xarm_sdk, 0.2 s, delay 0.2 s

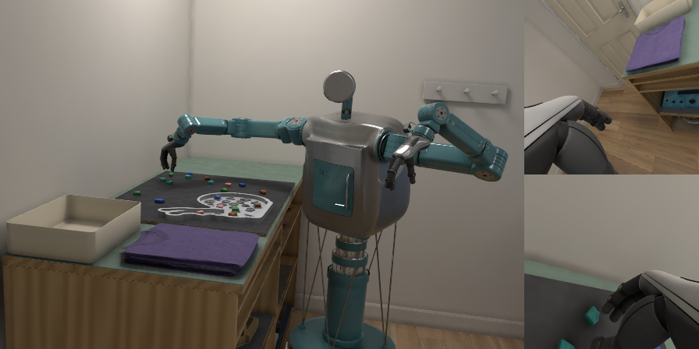R 456 -651 931, 1 0 -100, 1 -100 0, 32, tips 15 24 124, 24 70 125, 7 70 126. L 369 441 1080, 0 0 -100, -100 0 0, 96, tips 15 12 123, 21 -106 124, 4 -106 125. Base. Camera 1706 1304 1406, -66 -72 -21, -74 67 5
right.set_servo_cartesian([455.6, -650.9, 931.1, -180.0, -0.3, 0.7])
right.set_gripper_position(281)
right.move_thumb(15.3, 23.5, 124.4)
right.move_index(24.1, 70.5, 125.4)
right.move_middle(6.7, 70.0, 125.7)
left.set_servo_cartesian([369.1, 440.7, 1079.6, 180.0, 0.0, -90.0])
left.set_gripper_position(850)
left.move_thumb(15.2, 12.0, 123.1)
left.move_index(21.2, -105.7, 124.2)
left.move_middle(4.1, -106.2, 125.3)
base.move(0.0, 0.0, 0.0)

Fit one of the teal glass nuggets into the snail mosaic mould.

right.set_servo_cartesian([453.0, -679.4, 926.8, -180.2, 0.3, -8.4])
right.set_gripper_position(280)
right.move_thumb(15.2, 23.6, 124.3)
right.move_index(24.1, 70.4, 125.4)
right.move_middle(6.7, 69.9, 125.7)
left.set_servo_cartesian([369.4, 440.9, 1079.5, 180.0, 0.0, -90.0])
base.move(0.1, 0.1, 0.0)
